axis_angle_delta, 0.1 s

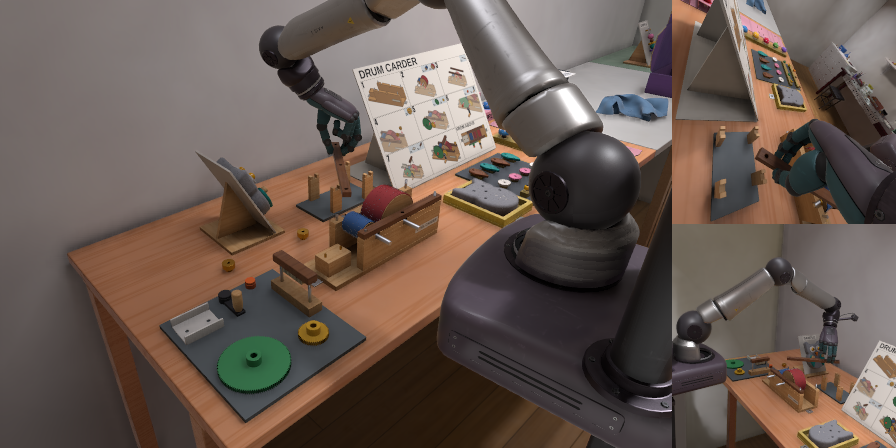R 580 -180 144, 1 1 -100, -72 -70 -2, 11, tips 14 31 125, 23 57 126, 7 58 125, -10 42 56, -22 42 51. Base. Camera -58 584 556, 55 -66 -52, -77 -64 0

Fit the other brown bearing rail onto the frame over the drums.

position: -5.1 -1.7 -1.0; rotation: 0.08 0.03 -1.00 21.6; gripper: 0.0; thumb: 0.4 2.7 -1.1; index: -0.2 -1.4 -0.6; middle: -0.1 -1.3 -0.7; ring: 0.0 0.0 0.0; little: 0.0 0.0 0.0
base: 0.0 0.0 0.0
